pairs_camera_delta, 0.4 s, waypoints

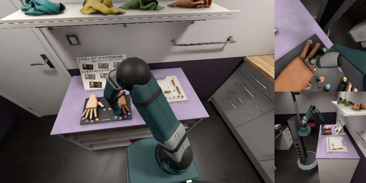R -154 135 826, -15 4 99, 21 98 -1, 0, tips 57 35 120, 21 48 121, 6 40 64. Base. Head -9 52. Camera 782, 0 -62 -78

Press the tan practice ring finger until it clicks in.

position x=+3 y=+4 z=+10 rotation rx=-0.1 ry=+0.0 rz=-0.1 thumb thumb_x=-5 thumb_y=+24 thumb_z=-9 index index_x=+0 index_y=+0 index_z=+0 middle middle_x=+0 middle_y=+0 middle_z=+0 | base forward=+0 left=+0 turn_left=-0.1 | head pan=+0.1 tilt=+0.0
